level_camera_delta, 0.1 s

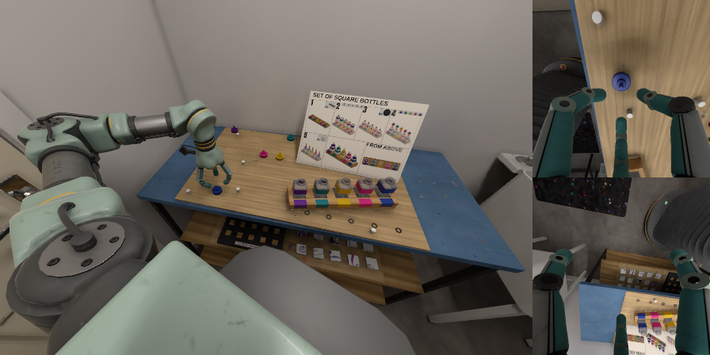R 521 282 -42, 0 100 0, -84 0 54, 142, tips 0 -82 147, 71 41 147, -71 41 147. L -181 477 434, 1 100 0, -27 1 96, 51, tips 0 34 147, 29 -16 147, -29 -16 146. Base. Head 32 47. Camera 561, 0 73 68, 100 0 0

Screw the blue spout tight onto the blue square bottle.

R500500500 L487521501500495500499t500500500i500500500m500500500 B500500500
